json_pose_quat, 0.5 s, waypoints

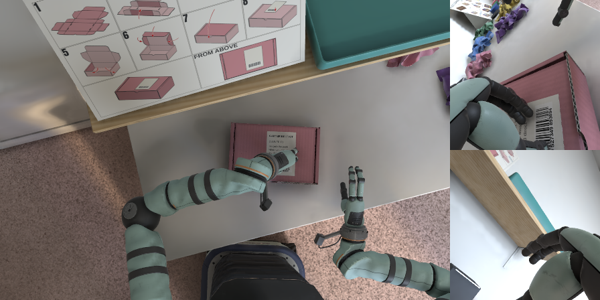R 477 -183 123, 90 3 -44, 44 -5 90, 70, tips 13 -3 105, 18 80 105, 3 80 105. L 512 -21 81, 0 0 -100, -53 85 0, 31, tips 13 -18 104, 17 -61 105, 4 -61 105. Base. Camera 438 120 1184, 9 0 -100, 3 -100 0
{"right": {"position": [0.477, -0.183, 0.123], "rotation": [0.356, 0.609, 0.589, 0.394], "gripper": 0.070, "thumb": [0.013, -0.003, 0.105], "index": [0.018, 0.080, 0.105], "middle": [0.003, 0.080, 0.105]}, "left": {"position": [0.512, -0.021, 0.081], "rotation": [0.001, -0.274, 0.962, 0.001], "gripper": 0.031, "thumb": [0.013, -0.018, 0.104], "index": [0.017, -0.061, 0.105], "middle": [0.004, -0.061, 0.105]}, "base": [0.000, 0.000, 0.000]}

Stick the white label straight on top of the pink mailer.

{"right": {"position": [0.478, -0.190, 0.123], "rotation": [0.355, 0.610, 0.589, 0.393]}, "left": {"position": [0.511, -0.021, 0.074], "rotation": [-0.003, -0.274, 0.962, 0.005], "gripper": 0.032}}
